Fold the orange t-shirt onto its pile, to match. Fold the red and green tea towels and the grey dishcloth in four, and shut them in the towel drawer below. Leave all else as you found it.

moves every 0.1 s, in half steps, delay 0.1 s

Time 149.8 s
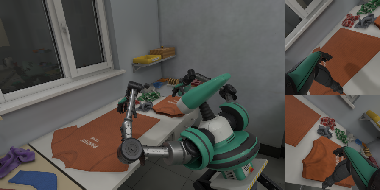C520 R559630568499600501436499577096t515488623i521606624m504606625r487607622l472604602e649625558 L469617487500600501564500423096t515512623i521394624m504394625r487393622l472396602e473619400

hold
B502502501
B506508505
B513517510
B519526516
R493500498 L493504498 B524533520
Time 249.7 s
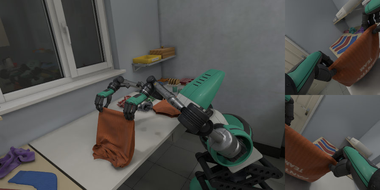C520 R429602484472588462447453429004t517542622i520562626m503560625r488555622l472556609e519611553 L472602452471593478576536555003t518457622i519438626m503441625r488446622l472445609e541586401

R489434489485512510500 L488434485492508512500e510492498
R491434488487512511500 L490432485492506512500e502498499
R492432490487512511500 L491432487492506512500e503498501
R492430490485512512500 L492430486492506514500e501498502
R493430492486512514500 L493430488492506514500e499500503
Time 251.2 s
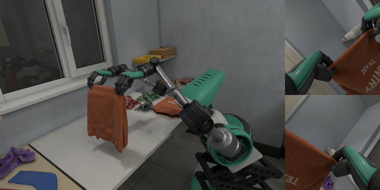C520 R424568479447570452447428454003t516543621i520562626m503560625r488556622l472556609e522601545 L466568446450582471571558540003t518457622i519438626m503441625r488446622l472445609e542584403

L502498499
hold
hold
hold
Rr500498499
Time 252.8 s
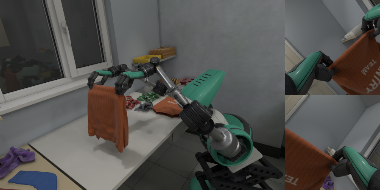C520 R425568478447570453447429454003t516543621i520562626m503560625r487555622l472556609e522601546 L466568444449581472571558539003t518457622i519438626m503441625r488446622l472445609e542585400

R532496477501504497500 L503498445498512501500e497524441
R539494474501504497500 L503494437498514501500t500479490e504526432
R546494469503504497500 L505496429499516503500e501536429
R549494466503504497500e512488510 L505496429501516502500e505538429
R553496465503504497500i500481493e505496509 L505496429501516502500i501520493m501508496r500501500
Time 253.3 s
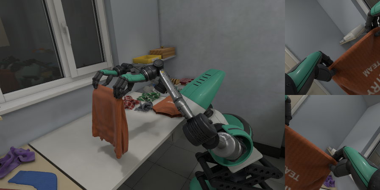C520 R435567471447572456444431454003t516543622i520562626m503560625r487555622l472556609e526597550 L466567428445580478575560529002t518457622i519438626m503441625r488446622l472445609e542594383

R555494464503504497500e502502506 L506494431499516503500
R557492465503504497500e498502501 L505496436499516503500t500479490e513536446
R560492462503504497500e496502495 L508494437499514503500e507540452
R561494459501506497500e495502491 L508496437501514502500m501509496r500501500
R561496459501506497500e496500489 L509496441501514502500t499478489
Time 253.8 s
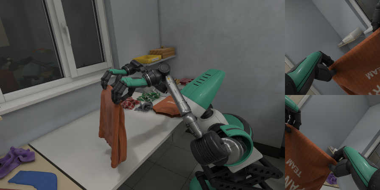C520 R450566462447574460440433456004t517542622i522561626m503560625r487555622l472556609e526598550 L468566411440579485577562518003t519457622i522439626m504441625r488446622l472445609e546603370

R563494458503504497500e496496484 L511496444501514502500
R564492460503504497500e497492482 L515494449499514503500
R564494460e497492480 L518494452499514503500
R561496464501504497500e496496478 L517498455500512500500
R561496464503504497500e499490475 L514498458500512500500
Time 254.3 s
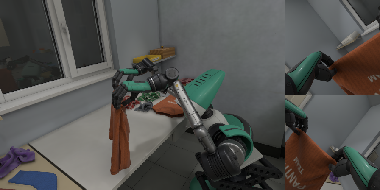C520 R466565451447576463437435457004t517542622i522561626m503560625r487555622l472556609e525597546 L471565399438578492577563509003t520457622i522439626m505441625r488447622l472445609e552609361

R561494464503504497500e497490471 L515496460501512502500
R565492462e499488470 L519494461501512502500
R563494463501504497500e500488468 L520496462501512502500
R560496462501504497500e500490461 L519498465499510503500l501501500
R562494461501504497500e499490458 L519496467499510503500
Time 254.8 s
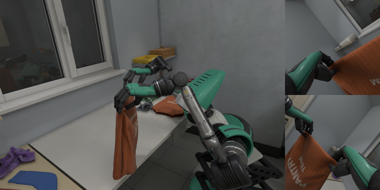C520 R482564442448578466434437458004t517542622i522561626m503560625r487555622l472556609e525594538 L475564389436577499577564500003t520457622i522439626m505441625r488447622l472445609e558613355

R562496461e497494454 L523496470500510500500
R562494461502502499500e504486455 L525494471501510502500
R560498462503504497500 L525498471501510502500
R560494462 L525496469501512502500
R562494461501502497500 L523496472500512500500
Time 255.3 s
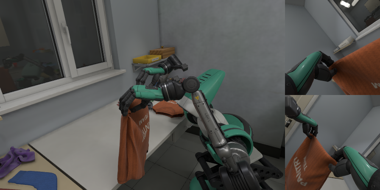C520 R497564432448580469431440459004t517542622i522561626m503560625r487555622l472556609e527590527 L481564382435576505575565493003t520457622i522439626m505441625r488447622l473446609e563617351

R562494461501502497500 L524496474501510502500
R560494462501504497500 L522496474501508502500
R555496464 L521496477501508502500
R548496469502502499500 L518496480500508500500
R536496477 L514498486500506500500
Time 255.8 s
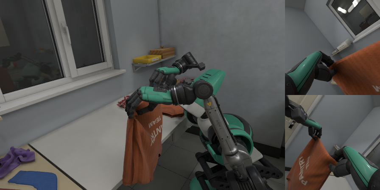C520 R512563422449581471429441460004t517542622i522562626m503560625r487555622l472556609e533585516 L487563376435575511574566487003t520457622i522439626m505441625r488447622l473446609e567619349

R525496486499502498500 L509500490500504500500
R515498494 L505500496
hold
hold
hold
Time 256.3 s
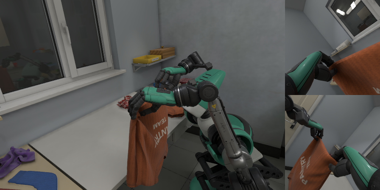C520 R515563420449581472428442461004t517542622i523562626m503560625r487555622l472556609e535584514 L488563375435575512573566485003t520458622i522439626m505441625r488447622l473446609e568620349

R501496502
hold
hold
hold
B500500499
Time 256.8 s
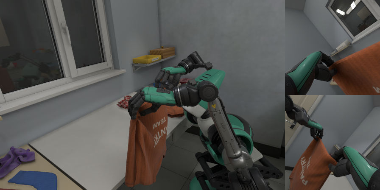C520 R515563420450581472428442461004t517542622i523562626m503560625r487555622l472556609e535584514 L488563375435575512573566485003t520457622i522439626m505441625r488447622l473446609e568620349

B500501495
B500503489
B500505482
L497500499 B500507475
B500509468
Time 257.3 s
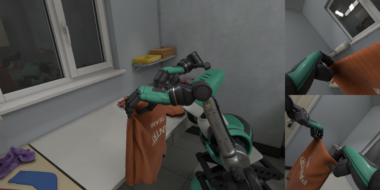C520 R513563423448581474426442465004t517542622i523562626m503560625r487555622l472556609e537584516 L484563379435575515573566482003t520458622i522439626m505441625r488447622l473446609e562620349

B500510462
B500511456
B500513450
B500515444
B500517439
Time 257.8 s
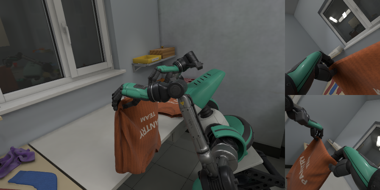C520 R506563436445581483422442477004t517542622i523562626m503560625r487555622l472556609e546584523 L470563397439575526569566470003t520458622i522439626m505441625r488447622l473446609e543620355

Rt502521490 B500518434
B500519430
B500520426
B500521422
B501522418
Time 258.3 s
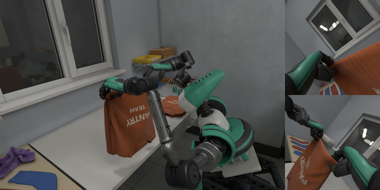C520 R500563456442581497419442498003t517543622i523562626m503560625r487555622l472556609e561584531 L456563428447575540559566454003t520458622i522439626m505441625r488447622l473446609e515620369

B501522416
B501523414
B500523412
B501524411
B501524411
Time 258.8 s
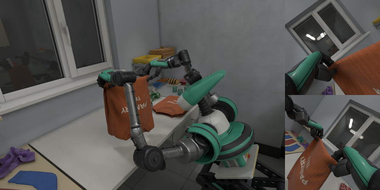C520 R501563483444581515422442523003t516543622i523562626m503560625r487555622l472556609e581584535 L450563469462575555542566438003t520458622i522439626m505441625r488447622l473446609e488620395

B501524410
B500524410
Lt498477489 B501524412
B501523414
B501523415
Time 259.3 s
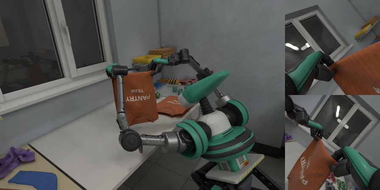C520 R509563508452581532433442546003t516543622i523562626m503560625r487555622l472556609e601584532 L456563511481575564520566428003t521458622i522439626m505442625r488447622l473446609e469620428

B500522417
B500521420
B501520424
B501520428
B500518432
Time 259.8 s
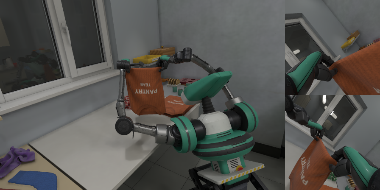C520 R523563527463581544449442563003t516543622i523562626m503560625r487555622l472556609e618584525 L473563545500575566499566425002t521458622i522439626m505442625r488447622l473446609e462620462

B500517437
B500516442
B500514447
B500512453
B500511459
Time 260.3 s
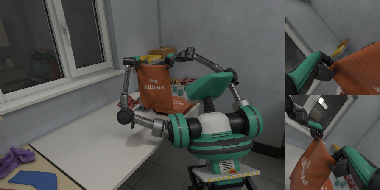C520 R536563539472582551462442572003t516543622i523562626m503560625r487555622l472556609e629584517 L491563566513575565484566427002t521458622i522439626m505442625r488447622l473446609e463620487

B500510465
B500508472
B500506479
B500504485
B500502492
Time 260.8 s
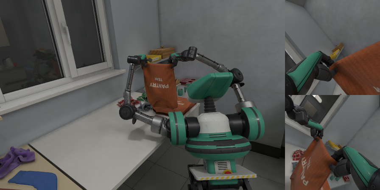C520 R543563543477582553470442576003t515543622i523562626m503560625r487555622l472556609e633584512 L500563575519575563477566429002t521458622i522439626m505442625r488447622l473446609e465620498

hold
hold
R499498498 L499498498
hold
R502498499
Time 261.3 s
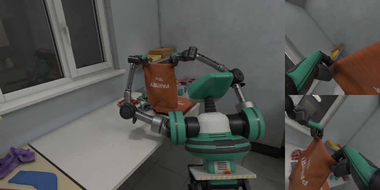C520 R543563543478582553470442576003t515543622i523562626m503560625r487555622l472556609e633584512 L501563575520575563477566429002t521458622i522439626m505442625r488447622l473446609e466620499

hold
L503500501
hold
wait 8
R502506499500502500500 L501508502500502500500
R503516501e510498498 L501518504
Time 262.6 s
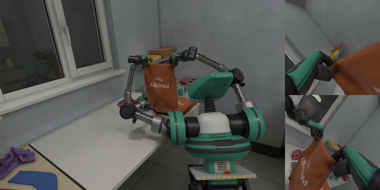C520 R543563543478581553470442576003t515543622i523562626m503560625r487555622l472556609e633584512 L501563575520575563477566429002t521458622i522439626m505442625r488447622l473446609e465620498

R501528504500502500500e514502503 L503530507497504499500
R505536507499504498500e514506509 L509540512497504499500
R509546512497504497500 L514546518497504499500
R515548518495506498500 L517550521498504501500
R523548527493506498500l500499500 L522550530496504501500
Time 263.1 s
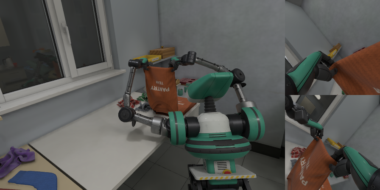C520 R544573545480582553472443577004t515542622i523562626m503560625r487555622l472556609e637586515 L503572577522575562475566429002t521458622i522439626m505442625r488447622l473446609e462625495

R526542533493508498500 L526546535494504502500
R530536538490510497500 L532540539494504502500
R531532537490510495500 L533534541494504502500
R533532541488512496500t503522490 L533532541494504502500i498519493r500501500
R533532541489512498500e516512509 L533532541493504503500
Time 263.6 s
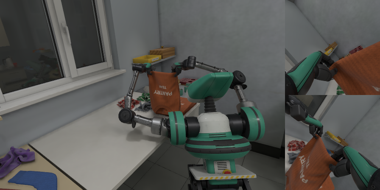C520 R551583554486587548477450584004t515542622i523561626m503560625r487555622l472555609e641591520 L510583586523579557471562427002t521458622i522439626m505442625r488447622l473446609e464627499

R533532541490512497500m501491497 L533532541493504503500
R532530539490512497500r500498500 L533532541494502502500
R531532537490510497500m501490496 L532532539496502501500e510496520
R531534537490510497500i497481493e519508505 L530536540494502502500
R531534537491510499500e521508505 L530534538494502502500
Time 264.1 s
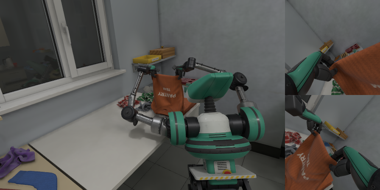C520 R559592565493591540485459590004t515542622i523561626m504561626r487554622l472555609e646594522 L518592597523582552467557425002t521458623i522439626m505443625r488448622l473446609e467627505

R530534538493512498500t504523489e517512506 L532536539494504502500
R530536538493510498500 L530536538496504501500
R530538538493510498500m500490496 L530538538495504504500
R529536536491510499500l500499500 L530538538495502504500
R531538535491510499500i500481492 L529536536494502502500
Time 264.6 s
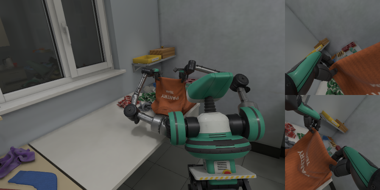C520 R567602575497594534493466594004t514542622i520561626m504560626r487554622l472555609e650599525 L526602607522586547463552423002t521458623i522439626m505443625r488448622l473446609e472628512

R531538535494510500500 L529538536494504502500i498519493
R528540534494510500500r500498499 L529540536494504502500
R528540534494510500500 L529540536495504504500
R529540536494510500500e511514506 L528538534497504503500i500519492
R528538534494510500500 L528538534496502501500
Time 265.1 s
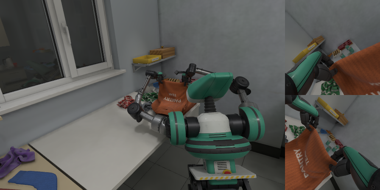C520 R575612584500596528502472596004t515542622i523560626m504560626r487553622l472554609e653604527 L534612616522588542459547422002t521458623i519440626m505443625r488448622l473446609e477630519

R528540534491512499500m501489496 L528540534496502501500
R528540534491512499500i497482493 L528542534496504501500
R529542536494512500500 L529542536497504503500
R529542536494512500500t504524489 L528540534497504503500e526502522
R528540534492512501500i498481493 L528540534497504503500
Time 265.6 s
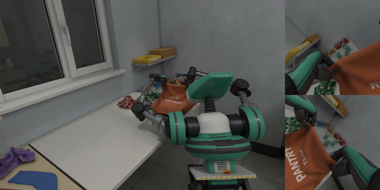C520 R582623593502598521512479597004t514541622i522560626m504560626r487553622l472554609e655609530 L541623626521590538456543421002t521458623i520440626m505443625r488448622l473446609e484632526

R527540532492512501500 L526538535496504501500
R528540534494514502500 L526542535494504502500
R529542536494514502500t504525488 L529540536495504504500m500507497
R529540536492514501500m500489495l501499500 L529538536495504504500
R528540534492516501500 L529538536495504504500
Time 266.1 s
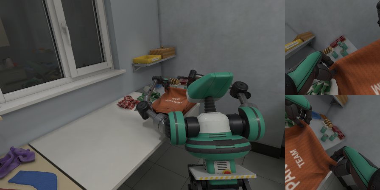C520 R589634603503599514523486596004t514541623i523559626m504560626r487553622l472554609e654614532 L548634635520592533451538421002t521458623i520440626m504443625r488448622l473446609e493633532

R527538532494516502500e494514507 L528540534495506504500
R527538530496514501500e499508503 L524538529495506504500
R523532526496510501500e499508503 L520532524495508504500
R515524518498508501500e499510503 L516522520497508503500
R511518511498506501500e499510503 L511516513497506503500
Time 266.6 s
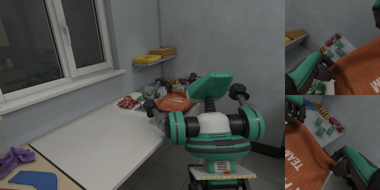C520 R595643610503600508534491593004t514541623i523559626m504560626r487553622l473553609e653617533 L554644643519595526445532423002t521458623i520440626m504443625r488448622l473446609e505634538

R507510506e499508503 L505508507
hold
hold
hold
hold
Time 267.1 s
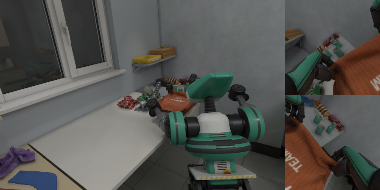C520 R596645612503600508536492593004t514541623i523559626m504560626r487553622l473553609e653618533 L555645644518595525444531423002t521458623i520440626m504443625r488448622l473446609e507633539

hold
hold
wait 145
R503498503t504522490i497484493m501490495l499501500 L503498503t498479491i500517494m500506498r500499500
R505498507t502510496i497491496m500494497r500502500l499504500 L507498506t496491496i500510496m500502499r500496500l499496500
R507498508t501493501i498503499m500503499r500511500l500511500 L507496508t494509501i500497499m500493500r500487500l500491500
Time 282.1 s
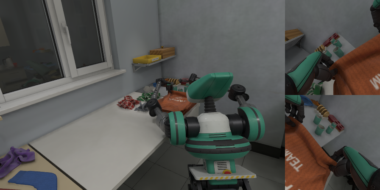C520 R597645612503600508536492593004t514541623i522559626m504560626r487554622l472554609e653618533 L556645645518595525444531423003t521459623i521440626m504443625r488447622l473445609e508633539

R507498506i499500499m500499499r501507500l500506500 L507496508t494507501i500501499m500497500r500493500l500494500
R507496508t501487501i500506499m500505499r501509499l500507500 L507496508t494512501i501495499m500492500r500492500l500492500
R507496508t500483501i500512500m500510500r501509500l500509500 L507498508t497516501i501489500m500489501r500491500l500491500
R507496508t500481500i500515500m500512500r500512500l500510500 L507496508t498519499i500487500m500488500l500490500
R507496506502500499500t500491500i500508500l501510500 L507496506t500510500i500491500r500491500l500490500
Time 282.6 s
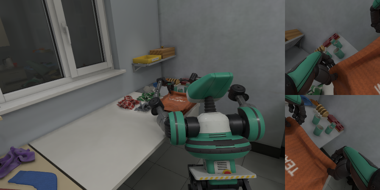C520 R599645615503600508536492593034t515521624i521572625m504570625r488569622l472569609e653618533 L557645647518595525444531423034t514478624i521430625m504429625r488431622l473431609e513631540

R507496506t500498500i500502500l500507500 L507496506t501502500i500497500m500497500
R507496508t500503500 L507496508
R509492512t500502500 L510490509503498497500t501497500
R509484512 L508482510505496496500
R507470508500498500500 L502468506506492498500
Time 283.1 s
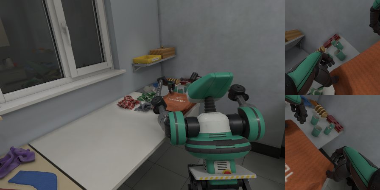C520 R601643617503600508536491593038t515520624i521574625m504573625r488574622l472576609e652618533 L560643649519594527445533423038t515480624i521426625m504426625r488426622l472425609e517630541

R507456502500496500500 L496452501504488499500
R508440493500488500500 L487438494502486499500
R510432488500482500500 L480434488500486500500
R511442485500480500500 L475446484500488500500
R511462485500482500500m500501500r500501500l500501500e525484488 L469464482500490500500t500501500r500499500l500499500e462482489
